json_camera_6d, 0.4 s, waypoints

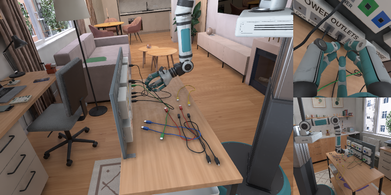R 12 -70 1080, -87 47 18, 7 -23 97, 25, tips 0 -20 146, 19 -6 146, 12 16 147, -12 17 147, -20 -7 146. Base. Camera 1410, -9 -87 -48
{"arm": {"position": [0.012, -0.070, 1.080], "rotation": [-0.494, -0.854, -0.162, 0.074, -0.227, 0.971], "gripper": 0.025, "thumb": [0.000, -0.020, 0.146], "index": [0.019, -0.006, 0.146], "middle": [0.012, 0.016, 0.147], "ring": [-0.012, 0.017, 0.147], "little": [-0.020, -0.007, 0.146]}, "base": [0.000, 0.000, 0.000]}

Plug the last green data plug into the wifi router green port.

{"arm": {"position": [0.078, -0.089, 1.029], "rotation": [-0.605, -0.740, -0.295, -0.139, -0.266, 0.954], "gripper": 0.025, "thumb": [0.000, -0.021, 0.146], "index": [0.019, -0.007, 0.146], "middle": [0.011, 0.016, 0.146], "ring": [-0.013, 0.016, 0.146], "little": [-0.020, -0.007, 0.146]}, "base": [0.000, 0.000, 0.000]}
